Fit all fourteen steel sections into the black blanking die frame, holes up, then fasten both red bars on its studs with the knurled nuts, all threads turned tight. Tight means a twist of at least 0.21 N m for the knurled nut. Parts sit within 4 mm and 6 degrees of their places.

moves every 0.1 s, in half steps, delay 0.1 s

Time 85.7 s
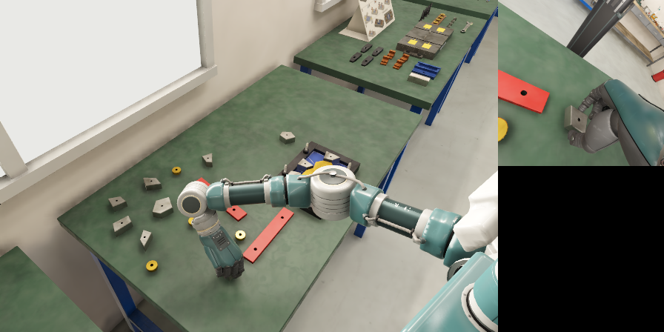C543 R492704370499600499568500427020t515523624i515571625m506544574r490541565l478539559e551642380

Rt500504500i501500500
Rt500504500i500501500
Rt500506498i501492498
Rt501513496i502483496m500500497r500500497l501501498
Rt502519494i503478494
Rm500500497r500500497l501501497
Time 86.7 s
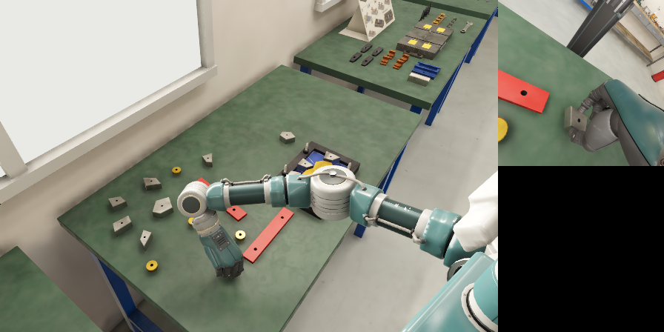C543 R492704370499600499568500427014t515526624i515568625m507544569r490541561l479540555e551642380

Rm500500497r500501497l500501498
hold
Rm500500497r499501498l500501498
hold
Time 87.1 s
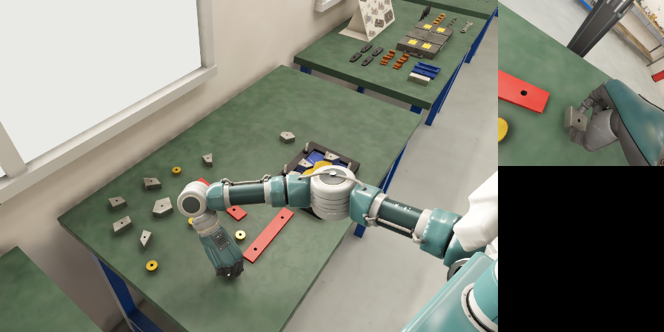C543 R492704370499600499568500427014t515526624i515568625m507544565r490542557l478541552e551642380

R502498498
Rm500501499r500501499l500500499
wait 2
R502488500500502500500
R506472506500508500500
R515450519502520500500
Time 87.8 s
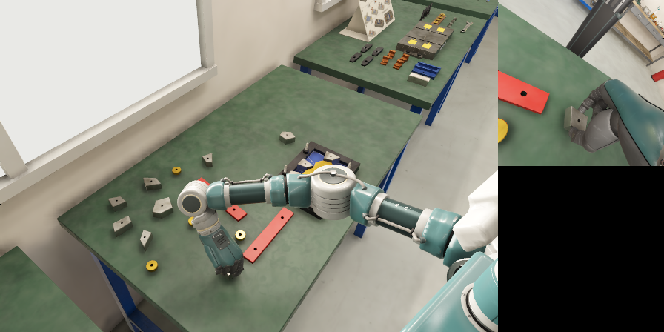C543 R492703371499600499567500426015t515526624i515568625m507545563r490543556l478541551e551642381

R524430537502536502500e548468555
R536422556502552502500e568466568
R544428567500566500500e589472571
R549450573500572500500e600482566
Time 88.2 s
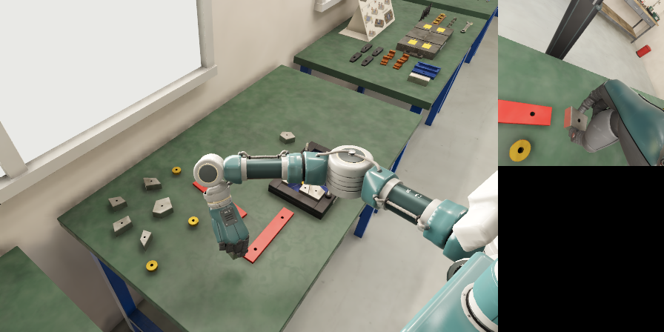C543 R498689380499600501543501410015t515526624i515568625m507545563r490543556l478541551e561636391

R547470575502574500500
R547486575502574500500
R547494573502574500500t500519494
R547500573502574500500e598498530
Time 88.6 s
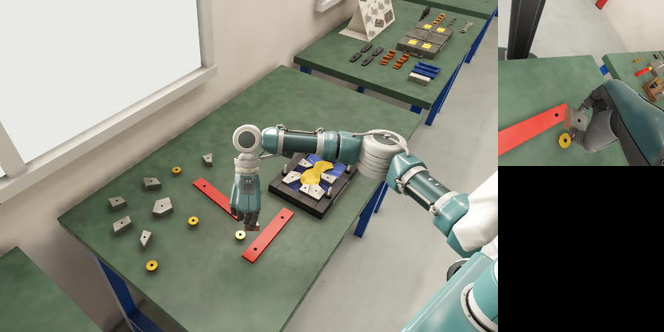C543 R508684396500600502491502400015t515526624i515568625m507545563r490543556l478541551e582634403

R547498575502574500500
R547496575502574500500
R547498575502574500500
R545498573502574500500
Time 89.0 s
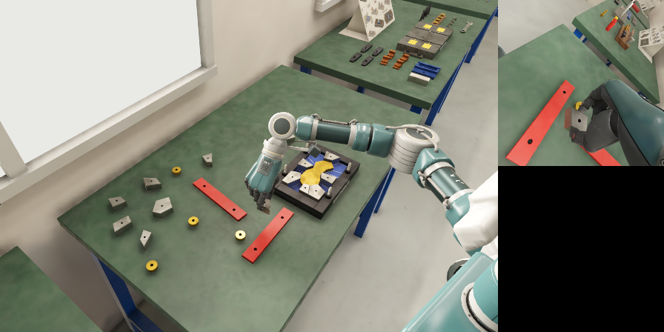C543 R518684412502600503442503419015t514526624i515568625m507545563r490543556l478541551e603634408

R545498575502574498500e574488501
R547498575502574498500e572484497
R547496575502574498500e564486496
R547498573502574498500t503519494e558484494
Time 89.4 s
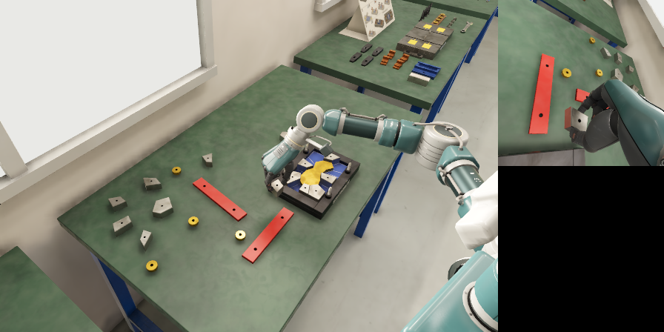C543 R527684428504600502408505460015t514526624i515568625m507545563r490543556l478541551e619632409

R545496575502574498500
R547496575502574498500
R547498575502574498500
R545498573502574498500
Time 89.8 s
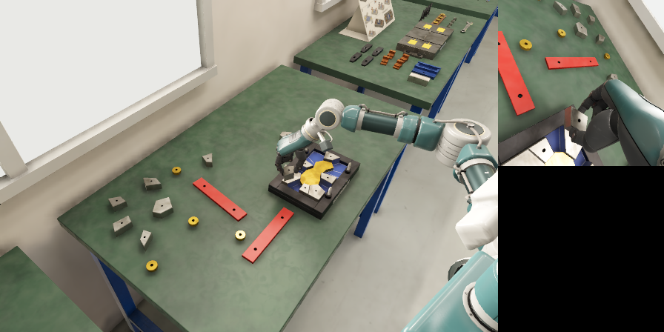C543 R537684444506600499401506512015t515526624i515568625m507545563r490543556l478541551e630629408

R542500569502570498500
R536512556500558498500
R527524540500544498500e498500500
R515526521500526498500e492502503
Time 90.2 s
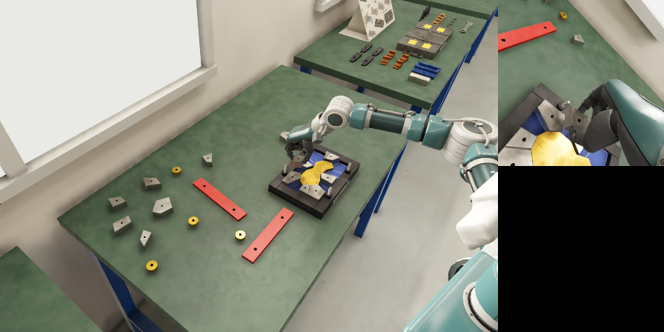C543 R545686458506600496416507554015t515526624i515568625m507545563r490543556l478541551e634627407

R504518508502510500500e498502500
R500510500502502500500
hold
hold
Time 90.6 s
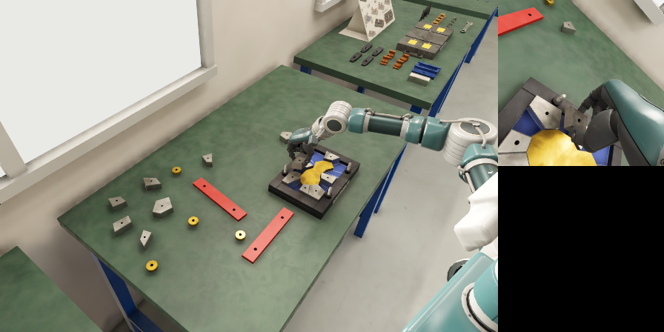C543 R547690461506600496421508561015t515526624i515568625m507545563r490543556l478541551e634627407

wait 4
R500496494
hold
hold
R500498498t501519495
